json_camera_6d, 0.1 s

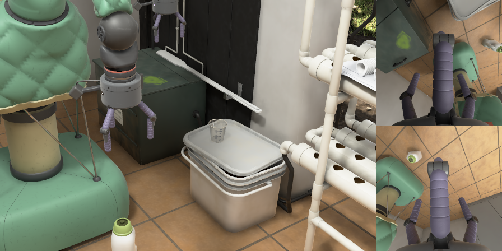R -141 28 1135, -2 87 49, 54 42 -73, 102. L -80 -306 1803, -2 87 49, 54 42 -73, 102. Camera 1187, 2 -87 -49
{"right": {"position": [-0.141, 0.028, 1.135], "rotation": [0.842, -0.249, 0.479, 0.540, 0.418, -0.731], "gripper": 0.102}, "left": {"position": [-0.080, -0.306, 1.803], "rotation": [0.842, -0.249, 0.479, 0.540, 0.418, -0.731], "gripper": 0.102}}

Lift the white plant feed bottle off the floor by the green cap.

{"right": {"position": [-0.141, 0.028, 1.135], "rotation": [0.842, -0.249, 0.479, 0.540, 0.418, -0.731], "gripper": 0.084}, "left": {"position": [-0.080, -0.306, 1.803], "rotation": [0.842, -0.249, 0.479, 0.540, 0.418, -0.731], "gripper": 0.102}}
